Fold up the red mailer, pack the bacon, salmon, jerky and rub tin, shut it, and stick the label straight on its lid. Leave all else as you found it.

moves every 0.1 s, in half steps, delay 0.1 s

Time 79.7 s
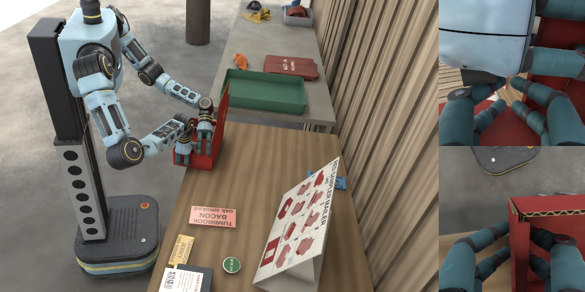C538 R478739524502599510523490597005t519491629i519513629m481513629r481492628e436673456 L498722519499547412500588547004t519506627i519485631m481485631r481507628e434677605

Lt500520506r500516505
L496516499t500521506r500517505
Lt500522506r500518505
Lt500523505r500518504
Lt500524505r500519504
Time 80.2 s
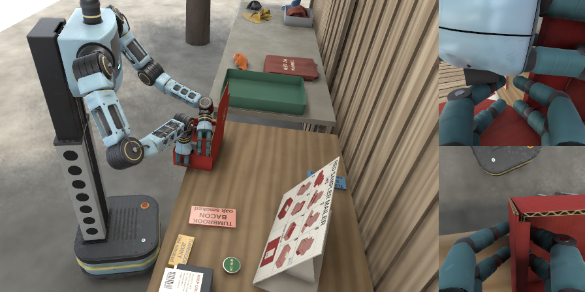C538 R478739524502599510523490597005t519492629i519513629m481513629r481492628e436673456 L498721519499547412500588547007t519509629i519485631m481485631r481510630e434677605

Rt500509495i500486493m500485493r500516491 L498512506t500524505r500519504
Rt500516490i500474485m500473485r500527482 L502480528504502498500t500525504r500519504
Rt500517490i500472483m500471483r500528480 L508450559508504498500r500519504
Ri500471482m500470482 L517440602514508497500t500521503r500516503
R502498501 L524446631519510496500t500510501r500498499
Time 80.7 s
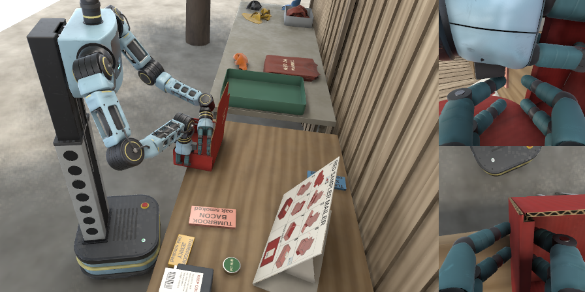C538 R478740524502599510523490597003t519493627i519513629m481513629r481494627e436673456 L499718523499549413501587549024t519525633i519485631m481485631r481524633e434678608

R517498497498498499500 L535468647524512497500t500488499r500488498
R535498492496494499500 L543486653523512499500t500482497r500487497
R550498488496494499500 L548496652523512499500t500483497r500491498
R555498487496492499500 L550504653523510499500
R555498487496494499500 L545518650520510499500
